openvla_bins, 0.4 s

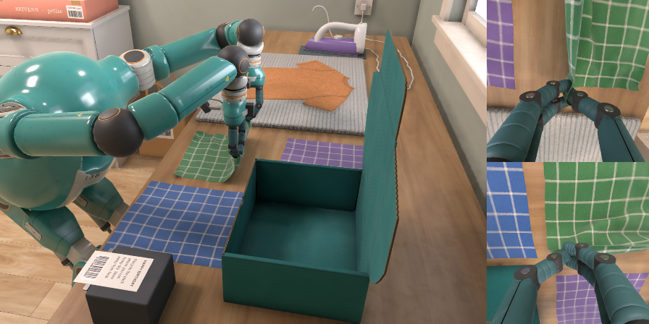R -19 -32 1078, 2 81 59, 14 -58 80, 0, tips 0 -4 145, 12 1 147, -12 3 146. L 14 -138 1244, -2 89 46, -99 -9 13, 0, tips 0 2 144, 12 -2 148, -12 1 145. Base. Camera 1382, 0 -85 -53

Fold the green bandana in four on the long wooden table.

109 124 129 127 133 122 0 128 128 128 128 128 128 128 128 128 106 125 130 128 128 128 1 128 128 128 128 128 128 128 128 128 128 128 128
